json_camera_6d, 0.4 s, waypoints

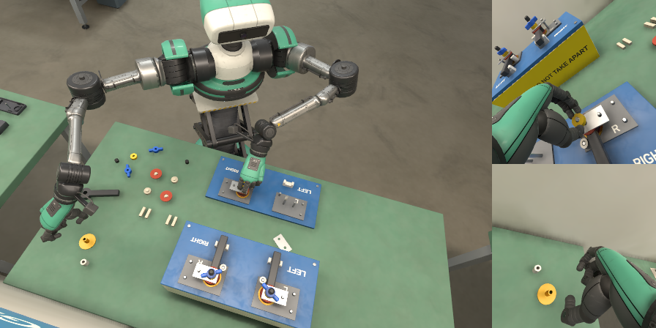R -522 195 845, -8 53 85, -72 56 -42, 29, tips 16 16 107, 16 78 107, 6 43 74, -10 40 66, -22 39 59. L -5 71 1018, -13 53 84, 27 -80 54, 18, tips 15 -30 124, 24 -64 125, 6 -62 125, -10 -43 56, -22 -42 51. Base. Camera 990, 8 -52 -85
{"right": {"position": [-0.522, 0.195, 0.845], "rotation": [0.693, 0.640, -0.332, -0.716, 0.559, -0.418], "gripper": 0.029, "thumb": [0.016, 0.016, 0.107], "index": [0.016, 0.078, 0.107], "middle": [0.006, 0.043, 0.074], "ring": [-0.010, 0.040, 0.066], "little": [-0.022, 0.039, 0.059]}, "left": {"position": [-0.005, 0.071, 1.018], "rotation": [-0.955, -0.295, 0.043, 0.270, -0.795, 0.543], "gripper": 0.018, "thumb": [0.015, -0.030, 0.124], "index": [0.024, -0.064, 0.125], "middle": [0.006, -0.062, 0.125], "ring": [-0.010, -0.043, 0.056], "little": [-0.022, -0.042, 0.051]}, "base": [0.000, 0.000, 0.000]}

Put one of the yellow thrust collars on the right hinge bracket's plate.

{"right": {"position": [-0.522, 0.195, 0.845], "rotation": [0.693, 0.640, -0.332, -0.716, 0.559, -0.418], "gripper": 0.029, "thumb": [0.016, 0.016, 0.107], "index": [0.016, 0.078, 0.107], "middle": [0.006, 0.044, 0.074], "ring": [-0.010, 0.040, 0.066], "little": [-0.021, 0.039, 0.059]}, "left": {"position": [-0.006, 0.075, 1.026], "rotation": [-0.955, -0.295, 0.043, 0.270, -0.794, 0.544], "gripper": 0.003, "thumb": [0.017, -0.039, 0.122], "index": [0.023, -0.059, 0.123], "middle": [0.006, -0.057, 0.123], "ring": [-0.010, -0.043, 0.056], "little": [-0.021, -0.041, 0.052]}, "base": [0.000, 0.000, 0.000]}
